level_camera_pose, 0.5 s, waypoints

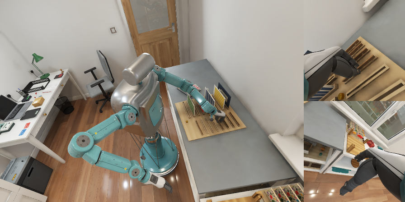R -136 913 266, 0 100 0, 93 0 -38, 96, tips 15 -12 123, 21 106 124, 4 106 125. L 349 1042 750, 0 100 0, -99 0 -14, 2, tips 15 -38 125, 21 -55 126, 4 -55 126. Base. Camera 1076, -14 68 72, 98 20 0
R466728316500600500593500462096t500500500i500500500m500500500 L587761437500600500401500486002t500500500i500500500m500500500 B500500500

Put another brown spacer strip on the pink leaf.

L587759437500600499401499485000t501492497i499506498m500504498
